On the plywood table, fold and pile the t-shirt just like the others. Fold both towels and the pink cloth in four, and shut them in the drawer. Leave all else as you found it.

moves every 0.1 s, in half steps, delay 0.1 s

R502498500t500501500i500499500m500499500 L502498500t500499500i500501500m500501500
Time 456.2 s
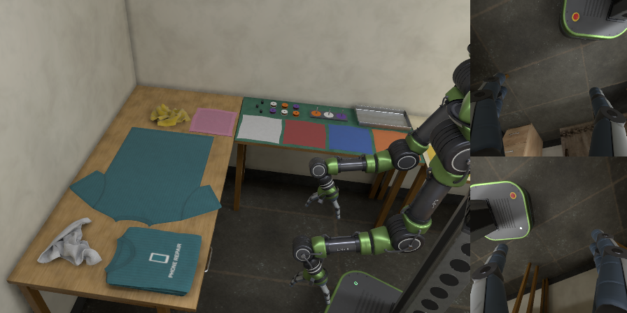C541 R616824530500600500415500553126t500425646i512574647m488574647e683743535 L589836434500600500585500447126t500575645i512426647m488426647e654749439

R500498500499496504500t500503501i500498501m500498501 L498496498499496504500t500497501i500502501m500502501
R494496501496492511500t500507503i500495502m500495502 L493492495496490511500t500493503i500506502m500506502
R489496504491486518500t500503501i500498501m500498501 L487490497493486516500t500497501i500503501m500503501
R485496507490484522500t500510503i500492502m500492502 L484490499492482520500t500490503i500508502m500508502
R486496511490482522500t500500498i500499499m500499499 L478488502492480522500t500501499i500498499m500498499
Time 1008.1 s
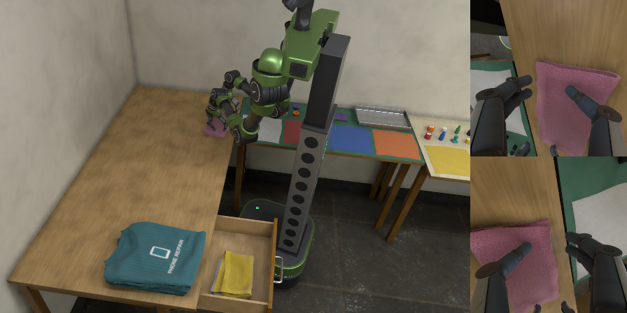C541 R508831733528595486591469474052t500465645i512534647m488534647e572786679 L492831687531595496409530529052t500535645i512466647m488467646e526778605

R500456498e498458500 L500456498e498456502
R502440498e498448502 L502440498e498448502
R502432498e496444503 L502432498e498444502
R502436498e498444502 L502436498e498444502
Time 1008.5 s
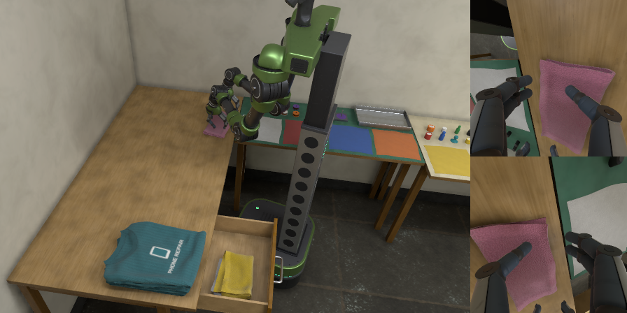C541 R508824733528595487591469474052t500465645i512534647m488534647e572779680 L492824687531595496409531529052t500535645i512466647m488467646e526770605

R502442498e498444502 L502442498e498444502
R502442498e498444502 L502444498e498444502
R502444498e498444500 L502444498e498444500
R500442498e498444502 L502442498e498444500
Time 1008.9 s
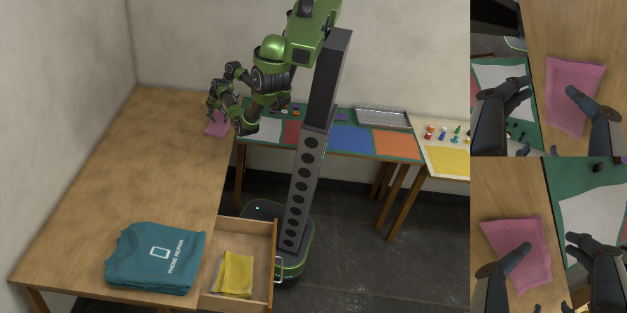C541 R508814733528595487591469474052t500465645i512534647m488534647e572770680 L492815687531595496409530529052t500535645i512466647m488467646e526761605

R502444498e498444500 L501442496e498444500
R502444498e498444500 L501444496e498444500
R502450498e500444500 L499452496e498444500
R502464498e500452500 L500466498e498452502
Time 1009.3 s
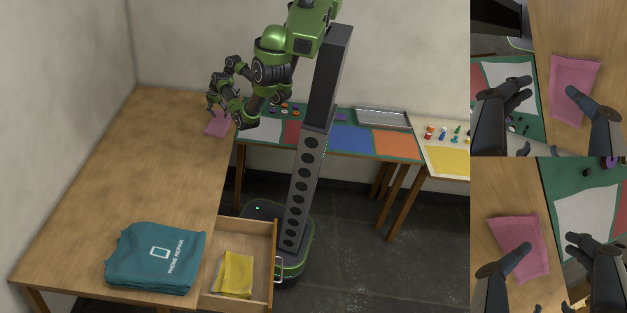C541 R508805733528595487591469474052t500465645i512534647m488534647e572761680 L492805687531595496409530529052t500535645i512466647m488467646e526752605

hold
hold
L502496498
hold
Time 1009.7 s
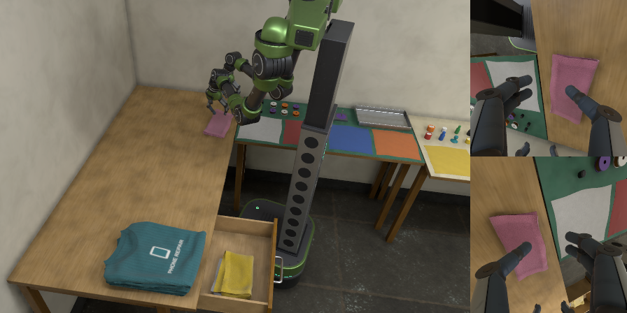C541 R508802733528595486591469474052t500465645i512534647m488534647e572757679 L492803687531595496409531529052t500535645i512466647m488467646e526749605

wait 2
R498498492500494502500 L480500482500494498500
R497498486500490502500 L459504468499488496500
R494500481501484504500 L439508449498484492500
R491500477501480504500 L430510437500480490500
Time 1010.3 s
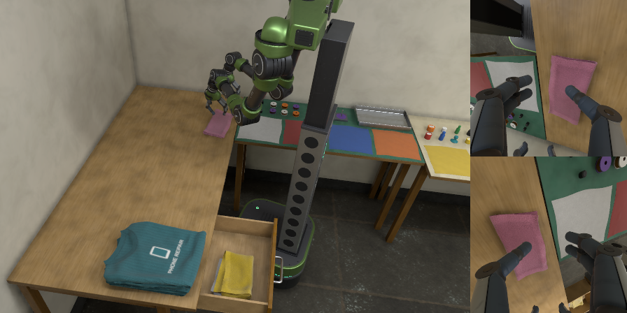C541 R507802732528595487592470477052t500465645i512534647m488534647e573757679 L488803685532595497409532525052t500535645i512466647m488467646e524749604

R491502475499476504500 L424512428500478490500
R491504473499474504500i500501500m500501500 L421512420500476490500
R492506471499470506500 L419512412500474488500
R489508467499468506500t500499500 L419512404502472487500
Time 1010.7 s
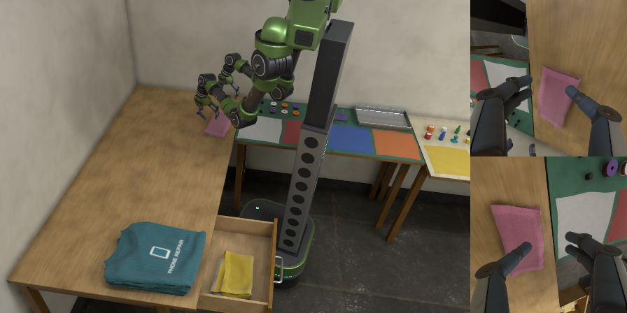C541 R506803729527596491595472489052t500465645i512534647m488534647e574757677 L476805674538593501408537514052t500535645i512466647m488467646e520750599

R489508466500466508500i500501500m500501500 L420514396501470485500
R487510464500464508500t500499500 L422516387503470487500
R486512462500464508500i500501500m500501500 L425516383503468485500
R486514460500462508500t500499500i500501500m500501500 L428514376505468487500
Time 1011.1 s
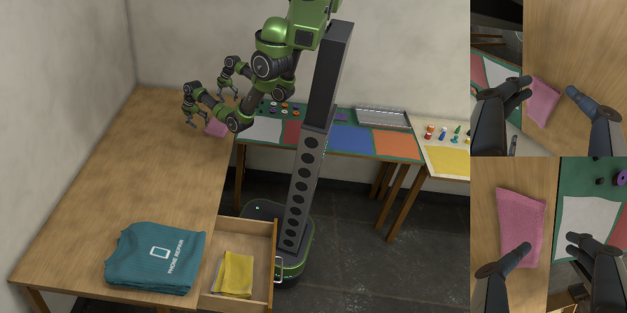C541 R503805724524597496597476508054t500464645i512535646m488535647e576758675 L463808657544589509411545499052t500535645i512466647m488467646e516751591

R485514458500460508500m500501500 L435514372505466485500
R485516456500458508500t500499500i500501500m500501500 L440514367505466487500
R483518457500458508500m500501500 L448512366507466486500
R483520455500458508500t500499500i500501500m500501500 L454512362507464486500
